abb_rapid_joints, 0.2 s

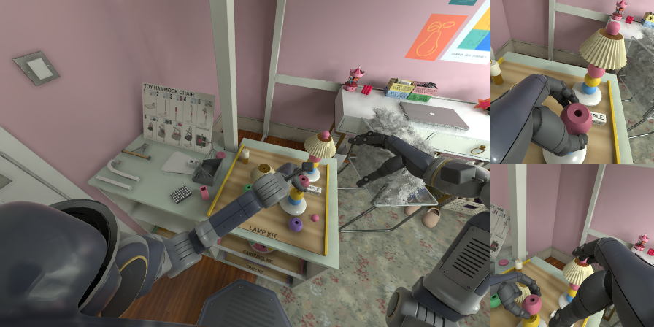R joints 39 37 -20 114 64 -90 9, 475 -152 342, 17 58 -79, 89 25 38, 96, tips 15 -12 123, 21 106 124, 4 106 125, -13 107 122, -28 104 102. L joints 5 21 -46 105 -7 -70 86, 498 -46 173, 27 -65 -71, -91 -42 3, 45, tips 15 -16 124, 24 -75 125, 6 -75 125, -10 -43 56, -22 -42 51. Torso joints 577. Base. Camera 94 36 677, 63 20 -75, 31 -95 1
T_ROB_R: MoveAbsJ [39.2,37.5,-20.2,113.6,64.1,-89.9,9.0], vmax, fine, tool0;
T_ROB_R: g_MoveTo 96.0;
T_ROB_R: Set_thumb [15.0,-12.0,123.1];
T_ROB_R: Set_index [21.1,105.6,124.2];
T_ROB_R: Set_middle [4.0,106.3,125.3];
T_ROB_R: Set_ring [-12.5,106.7,121.6];
T_ROB_R: Set_little [-28.1,104.4,102.2];
T_ROB_L: MoveAbsJ [5.1,20.6,-46.1,104.5,-7.2,-69.8,86.2], vmax, fine, tool0;
T_ROB_L: g_MoveTo 44.5;
T_ROB_L: Set_thumb [14.6,-15.7,124.5];
T_ROB_L: Set_index [24.5,-75.2,125.5];
T_ROB_L: Set_middle [6.5,-75.3,125.5];
T_ROB_L: Set_ring [-10.0,-42.6,56.1];
T_ROB_L: Set_little [-21.8,-41.6,51.3];
Set_torso [577.2];
Set_base [0.0,0.0,0.0];

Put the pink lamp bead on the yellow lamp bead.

T_ROB_L: MoveAbsJ [6.0,17.2,-46.4,102.2,-9.2,-64.8,85.9], vmax, fine, tool0;
T_ROB_L: g_MoveTo 30.0;
T_ROB_L: Set_thumb [16.3,-33.7,121.4];
T_ROB_L: Set_index [23.1,-65.2,124.0];
T_ROB_L: Set_middle [6.4,-66.9,123.5];
T_ROB_L: Set_ring [-10.1,-42.8,55.7];
T_ROB_L: Set_little [-21.3,-41.2,51.7];
Set_base [-0.1,0.2,0.0];
